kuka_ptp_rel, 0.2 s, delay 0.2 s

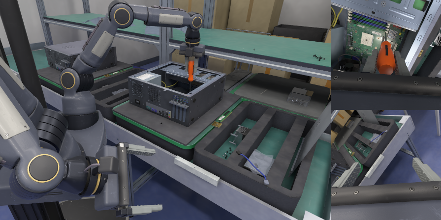R joints 5 -11 -52 127 60 51 87, 351 -385 307, 83 32 -47, 5 -87 -50, 110. L joints -22 42 -41 58 4 82 -132, 583 270 331, 3 3 -100, 85 -53 1, 32. Torso joints 486. Camera 334 -728 672, 11 87 -49, 99 -12 2

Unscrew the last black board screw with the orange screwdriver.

L: PTP_REL {A1 -0.04, A2 0.00, A3 0.01, A4 0.55, A5 0.00, A6 -0.53, A7 0.00}
L: GRIP(0.0)
